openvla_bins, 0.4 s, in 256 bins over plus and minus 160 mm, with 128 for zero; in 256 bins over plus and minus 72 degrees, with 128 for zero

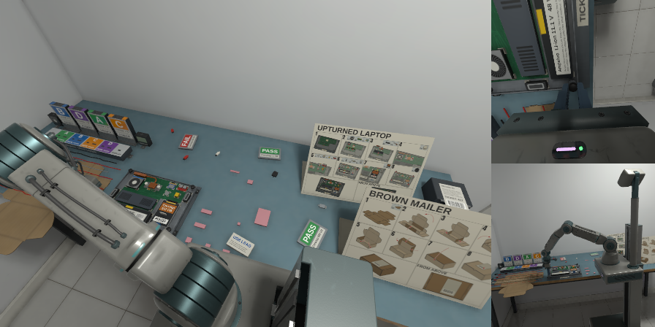R -572 161 870, 0 66 75, -30 72 -63, 16. Base. Head -74 49. Camera 814, 0 -66 -75

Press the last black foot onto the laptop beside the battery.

128 133 135 128 128 128 0 128 128 128 128 128
